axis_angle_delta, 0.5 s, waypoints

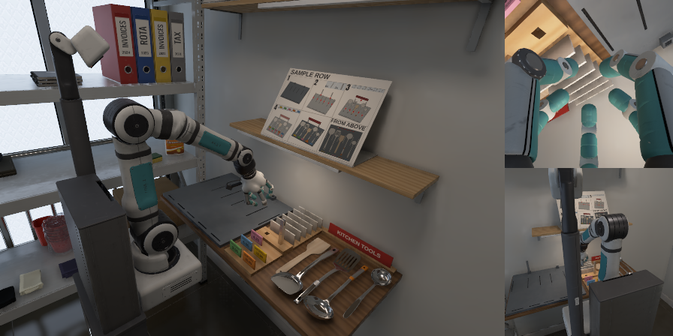R 515 2 163, 48 1 -88, 88 0 48, 45, tips 0 -30 147, 29 -9 147, 18 24 147, -18 25 147, -29 -9 146. Base. Camera -200 -707 748, 62 67 -41, 75 -66 6

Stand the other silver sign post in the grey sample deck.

position: -2.3 -11.3 -0.3; rotation: -0.07 1.00 -0.04 5.7; gripper: 4.4; thumb: 0.0 0.0 0.0; index: 0.0 0.0 0.0; middle: 0.0 0.0 0.0; ring: -0.1 0.0 0.0; little: 0.0 0.0 0.0
base: 0.0 0.0 0.0
